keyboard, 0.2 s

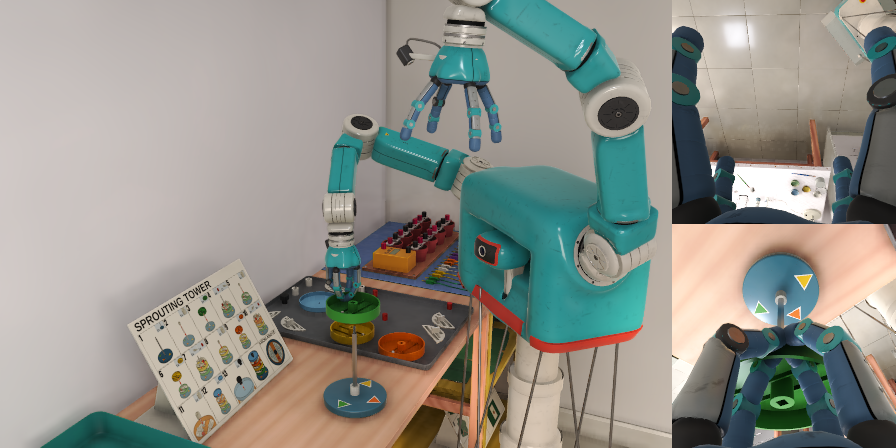R 8 677 1508, 4 100 -8, 90 -7 -43, 0, tips 0 -6 121, 8 0 122, 0 6 122, -6 0 122. L 167 200 1017, -9 100 -3, -28 0 96, 126, tips 0 73 123, 73 0 123, 0 -73 123, -73 0 123. Base. Camera 916, -1 31 95, 100 2 0

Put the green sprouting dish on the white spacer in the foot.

R> a3 f8 s11 q4 index 0 0 -1
